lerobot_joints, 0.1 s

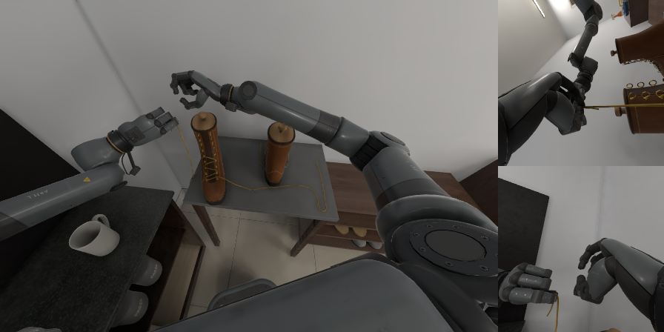R joints 55 49 -44 101 117 -11 -14, 643 57 383, 15 88 -45, 57 29 77, 3, tips 17 33 107, 25 61 109, 6 44 75, -13 40 67. L joints 52 75 -70 109 43 39 -29, 618 90 335, 81 -58 -8, 48 73 -49, 0, tips 17 -40 108, 24 -50 109, 6 -45 65, -13 -42 58. Torso joints 634. Base. Camera 125 -21 630, 62 -17 -76, -27 -96 0
{"right_j1.pos": 55.3, "right_j2.pos": 49.0, "right_j3.pos": -44.1, "right_j4.pos": 101.2, "right_j5.pos": 117.4, "right_j6.pos": -11.2, "right_j7.pos": -14.4, "right_grip.pos": 3, "right_thumb_x.pos": 17.3, "right_thumb_y.pos": 32.7, "right_thumb_z.pos": 107.3, "right_index_x.pos": 25.2, "right_index_y.pos": 60.5, "right_index_z.pos": 108.9, "right_middle_x.pos": 5.6, "right_middle_y.pos": 44.1, "right_middle_z.pos": 74.9, "right_ring_x.pos": -13.1, "right_ring_y.pos": 40.2, "right_ring_z.pos": 66.9, "left_j1.pos": 51.6, "left_j2.pos": 75.2, "left_j3.pos": -70.4, "left_j4.pos": 109.2, "left_j5.pos": 43.3, "left_j6.pos": 38.8, "left_j7.pos": -28.9, "left_grip.pos": 0, "left_thumb_x.pos": 16.8, "left_thumb_y.pos": -39.5, "left_thumb_z.pos": 107.7, "left_index_x.pos": 24.2, "left_index_y.pos": -49.7, "left_index_z.pos": 108.8, "left_middle_x.pos": 5.6, "left_middle_y.pos": -44.8, "left_middle_z.pos": 65.2, "left_ring_x.pos": -13.4, "left_ring_y.pos": -41.9, "left_ring_z.pos": 58.0, "t1.pos": 634.1, "forward.pos": 0.0, "left.pos": 0.0, "turn_left.pos": 0.0}

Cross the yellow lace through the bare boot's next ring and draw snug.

{"right_j1.pos": 66.1, "right_j2.pos": 58.2, "right_j3.pos": -61.2, "right_j4.pos": 107.0, "right_j5.pos": 120.3, "right_j6.pos": 5.5, "right_j7.pos": -9.9, "right_grip.pos": 3, "right_thumb_x.pos": 17.4, "right_thumb_y.pos": 32.2, "right_thumb_z.pos": 107.3, "right_index_x.pos": 25.4, "right_index_y.pos": 60.0, "right_index_z.pos": 108.6, "right_middle_x.pos": 5.6, "right_middle_y.pos": 44.2, "right_middle_z.pos": 74.1, "right_ring_x.pos": -13.3, "right_ring_y.pos": 40.8, "right_ring_z.pos": 66.5, "left_j1.pos": 44.0, "left_j2.pos": 72.4, "left_j3.pos": -65.2, "left_j4.pos": 110.8, "left_j5.pos": 51.7, "left_j6.pos": 40.4, "left_j7.pos": -35.4, "left_grip.pos": 0, "left_thumb_x.pos": 17.7, "left_thumb_y.pos": -44.2, "left_thumb_z.pos": 105.8, "left_index_x.pos": 23.3, "left_index_y.pos": -45.0, "left_index_z.pos": 105.9, "left_middle_x.pos": 5.6, "left_middle_y.pos": -44.9, "left_middle_z.pos": 65.2, "left_ring_x.pos": -13.3, "left_ring_y.pos": -41.8, "left_ring_z.pos": 58.0, "t1.pos": 634.3, "forward.pos": 0.1, "left.pos": 0.0, "turn_left.pos": 0.0}
